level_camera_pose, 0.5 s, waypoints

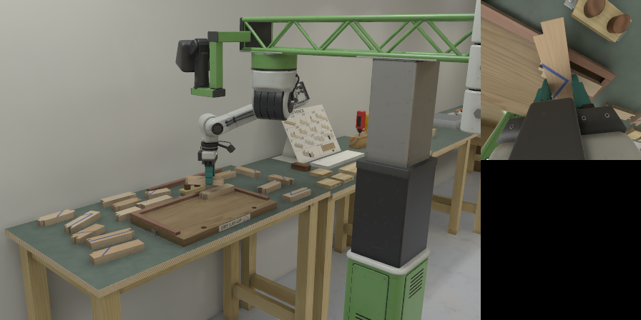R -116 577 1835, 0 100 0, 10 0 100, 41. Base. Camera 677, 0 26 97, 100 -1 0
R471644709500600500510500600041 B500500500

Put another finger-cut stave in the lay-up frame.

R458645693500600500438500579031
